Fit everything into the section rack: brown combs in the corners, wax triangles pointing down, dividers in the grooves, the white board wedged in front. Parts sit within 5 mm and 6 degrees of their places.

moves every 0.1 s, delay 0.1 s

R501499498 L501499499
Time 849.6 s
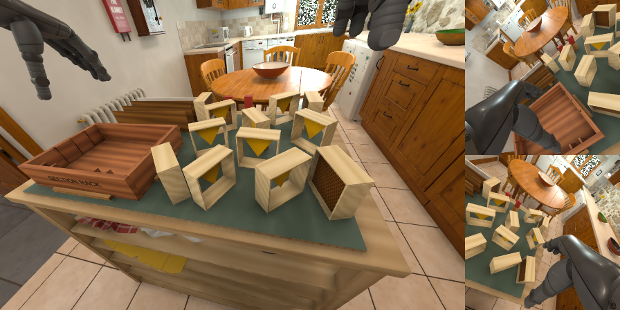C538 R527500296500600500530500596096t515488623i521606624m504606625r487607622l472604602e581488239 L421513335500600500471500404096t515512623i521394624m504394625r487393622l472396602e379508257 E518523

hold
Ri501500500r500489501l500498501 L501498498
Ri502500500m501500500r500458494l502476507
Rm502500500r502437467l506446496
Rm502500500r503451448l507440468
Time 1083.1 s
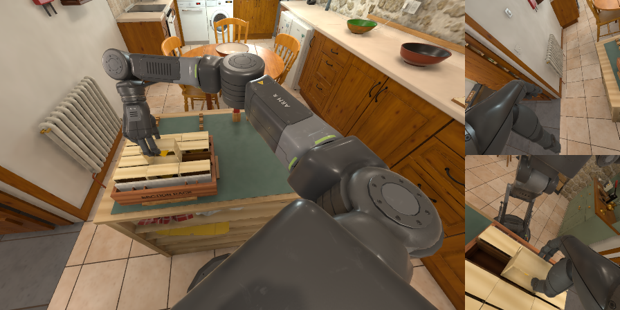C550 R437595342500599513513513402041t515518624i523574625m506574625r491540559l480538556e504544343 L343516257500600500562500421096t515512623i521394624m504394625r487393622l472396602e393499175 E462550

hold
hold
hold
hold
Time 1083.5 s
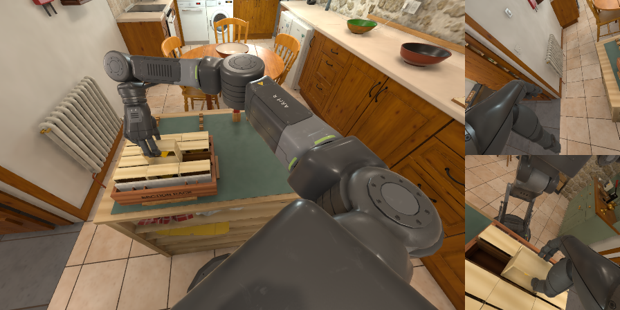C550 R437596342500599513513513402041t515518624i523574625m506574625r491540559l480538556e504545343 L343516257500600500562500421096t515512623i521394624m504394625r487393622l472396602e393499175 E462550

R502499500
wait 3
R502502504496500499500
R501506509492500499500
R500510512489500498500
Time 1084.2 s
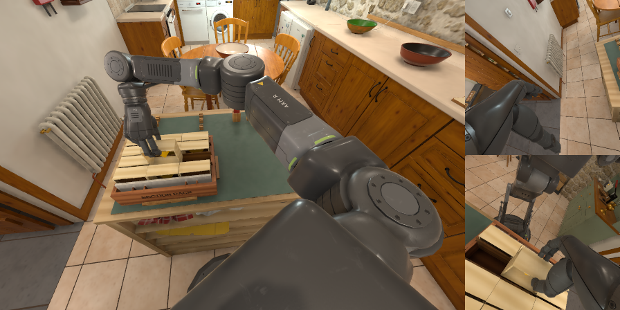C550 R438597343501600510513509401041t515518624i523574625m506574625r491540559l480538556e503546342 L343516257500600500562500421096t515512623i521394624m504394625r487393622l472396602e393499175 E462550

R499512511490500499500
R499515506494500499500
R499517502
R500518499
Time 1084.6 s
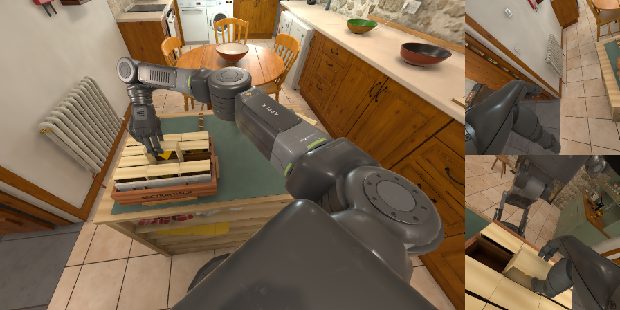C550 R437603346503600498513498401041t515518624i523574625m506574625r491540559l480538556e497552339 L343516257500600500562500421096t515512623i521394624m504394625r487393622l472396602e393499175 E462550

R500519500
R500519500
R500517500
R501514500
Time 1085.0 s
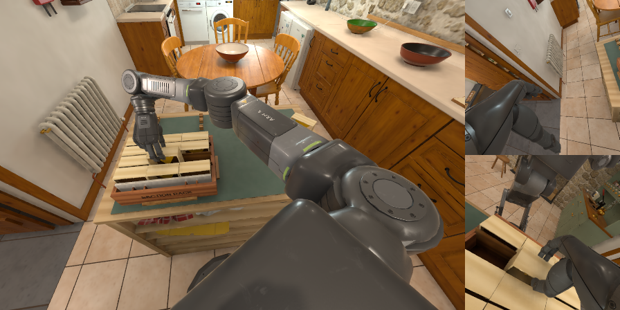C550 R436610346503600498513498401041t515518624i523574625m506574625r491540559l480538556e495555338 L343516257500600500562500421096t515512623i521394624m504394625r487393622l472396602e393499175 E462550

R502509499
R502504499
hold
hold
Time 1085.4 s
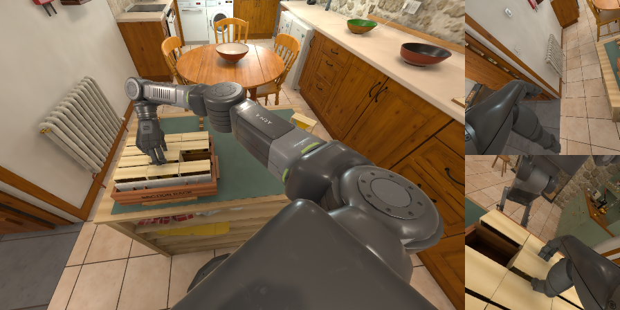C550 R436614346503600499513498401041t515518624i523574625m506574625r491540559l480538556e495558337 L343516257500600500562500421096t515512623i521394624m504394625r487393622l472396602e393499175 E462550

hold
Rt501517497l500499501
R501500500t500508499i500496499m500496499
Rt500499500i500501500m500501500l500501500
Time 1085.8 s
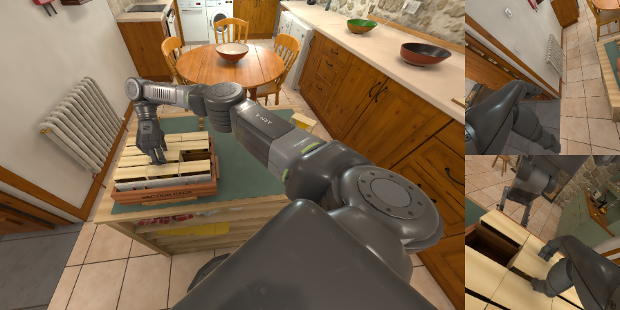C550 R436614346503600499513498401041t515518624i523574625m506574625r491540559l480537557e495558337 L343516257500600500562500421096t515512623i521394624m504394625r487393622l472396602e393499175 E462550

Rl500501499
R502497500t500498500i500501500m500501500
R503486500t500498500i500502500m500502500l501500500e504490502
R506473502500503500500t500497500i500503500m500503500e508483508
R516465506500511500500t500495500i500505500m500505500r500500502l500500501
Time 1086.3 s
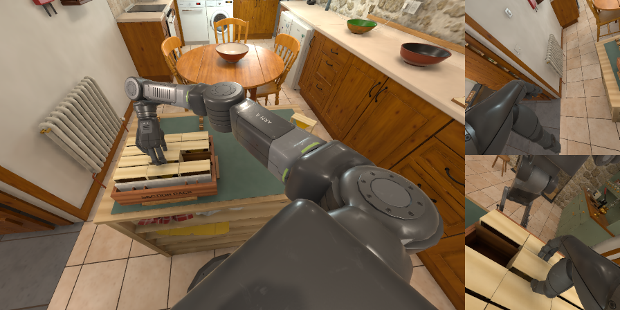C550 R436611346503600499513498401046t515516624i523577625m506577625r491540559l479538556e497554339 L343517257500600500562500421096t515512623i521394624m504394625r487393622l472396602e393499175 E462550

R529467511500521500500t500496500
R540472515500529501500t500498500r499501504l500500501
R546478518500533501500r499500504l500500501
R548483518500536500500r500500504e577491517
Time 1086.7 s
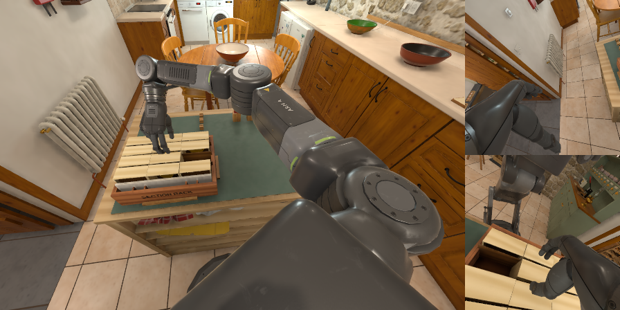C550 R448599351502600499483499402055t515512624i523581625m506581625r490540562l479538557e522549349 L343516257500600500562500421096t515512623i521394624m504394625r487393622l472396602e393499175 E462550

R547486518500536500500r500500502l500501501e576492508
R546489518500536500500r500500502e573493501
R546490518500535500500l500501501e570495495
R546492518500535500500e566496489
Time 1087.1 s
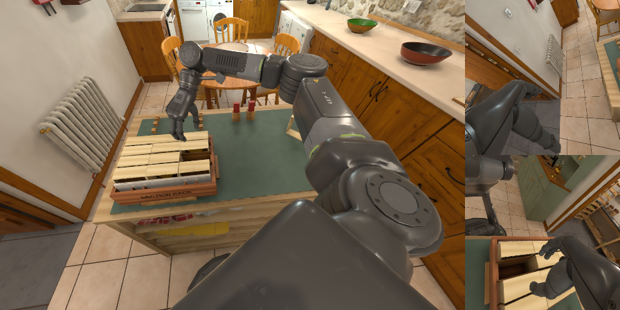C550 R466594358501600498438500422055t515512624i523582625m506582625r490540565l478539559e551546351 L343516257500600500562500421096t515512623i521394624m504394625r487393622l472396602e393499175 E462550

R547494518500536499500e564498484
R547494519500536500500e560498480
R547495518500535500500
R547497518500536500500
